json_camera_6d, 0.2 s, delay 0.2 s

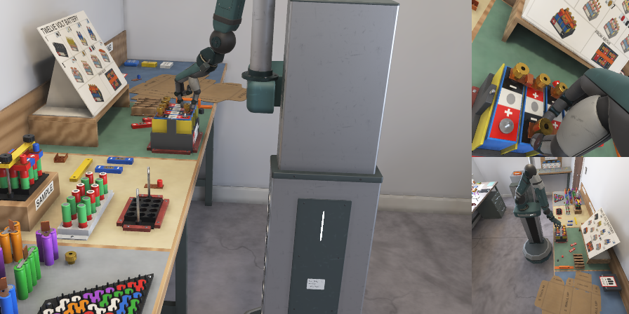R -150 -162 1667, -3 92 38, -88 -21 43, 10, tips 16 29 123, 16 63 125, 6 45 65. Base. Camera 1431, 4 -93 -37
{"arm": {"position": [-0.150, -0.162, 1.667], "rotation": [-0.480, 0.322, -0.816, -0.877, -0.206, 0.435], "gripper": 0.010, "thumb": [0.016, 0.029, 0.123], "index": [0.016, 0.063, 0.125], "middle": [0.006, 0.045, 0.065]}, "base": [0.000, 0.000, 0.000]}

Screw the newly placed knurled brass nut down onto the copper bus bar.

{"arm": {"position": [-0.150, -0.162, 1.668], "rotation": [-0.480, 0.321, -0.816, -0.877, -0.205, 0.435], "gripper": 0.005, "thumb": [0.000, 0.033, 0.124], "index": [0.030, 0.059, 0.125], "middle": [0.006, 0.045, 0.067]}, "base": [0.000, 0.000, 0.000]}
